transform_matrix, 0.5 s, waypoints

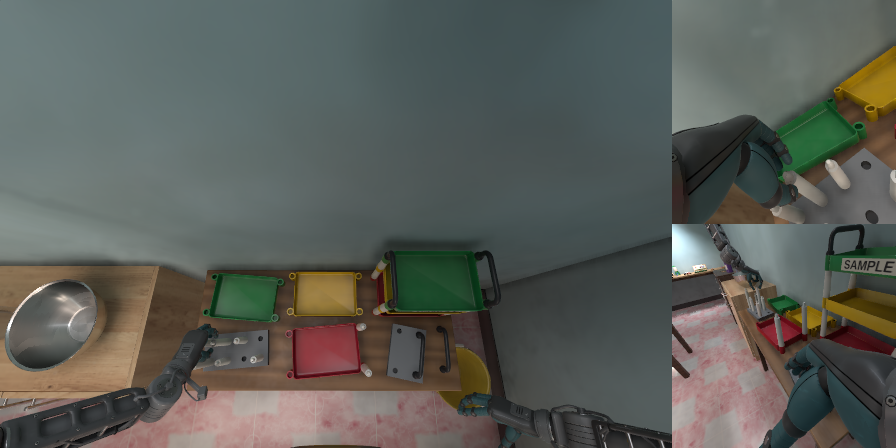R -22 -381 214, -50 36 -78, 69 71 -11, 96, tips 15 -12 123, 21 106 124, 4 106 125, -13 107 122. L 181 378 170, 0 -1 -100, -100 1 0, 27, tips 15 -26 125, 24 -67 125, 6 -68 125, -10 -40 66. Base. Head 0 69. Camera 216 0 1078, 36 0 -93, 0 -100 0
right matrix: -0.520 0.691 -0.503 -0.022 0.599 0.714 0.362 -0.381 0.609 -0.113 -0.785 0.214; gripper: 0.096; thumb: 0.015 -0.012 0.123; index: 0.021 0.106 0.124; middle: 0.004 0.106 0.125; ring: -0.013 0.107 0.122
left matrix: -0.006 -1.000 0.000 0.181 -1.000 0.006 -0.005 0.378 0.005 0.000 -1.000 0.170; gripper: 0.027; thumb: 0.015 -0.026 0.125; index: 0.024 -0.067 0.125; middle: 0.006 -0.068 0.125; ring: -0.010 -0.040 0.066
base: 0.000 0.000 0.000
head: 0.001 1.200

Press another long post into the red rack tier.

right matrix: -0.519 0.691 -0.503 -0.022 0.599 0.714 0.363 -0.381 0.610 -0.113 -0.785 0.214
left matrix: -0.006 -1.000 -0.001 0.180 -1.000 0.006 -0.004 0.379 0.004 0.001 -1.000 0.170; gripper: 0.013; thumb: 0.015 -0.035 0.125; index: 0.024 -0.060 0.126; middle: 0.006 -0.061 0.125; ring: -0.010 -0.040 0.065
head: -0.002 1.200
